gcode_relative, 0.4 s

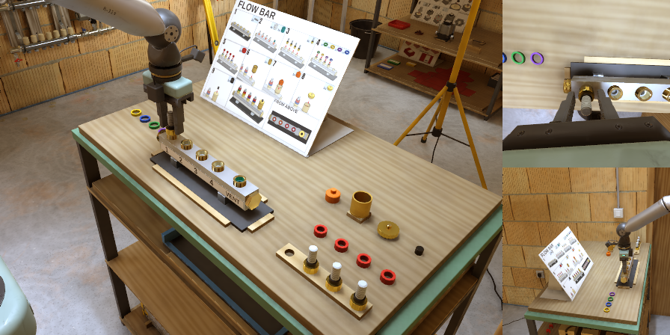R 558 126 124, 0 0 -100, 14 -99 0, 38. Base. Camera 84 -653 668, 55 59 -59, 74 -67 2

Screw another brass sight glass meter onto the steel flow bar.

G91 G1 X-0.3 Y-10.3 Z77.2 A0.0 B0.0 C26.9 S38.4
